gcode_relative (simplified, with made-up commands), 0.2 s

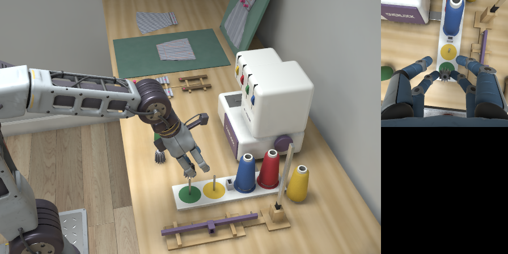R 734 60 126, 41 6 -91, 13 -99 -1, 45, tips 18 -31 147, 18 30 147, -18 20 150, -18 -19 150. Camera 560 -707 944, 16 73 -66, 98 -21 -1

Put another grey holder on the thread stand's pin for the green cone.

G91 G1 X-0.4 Y-3.1 Z-3.3 A0.0 B0.0 C-0.2 S45.4
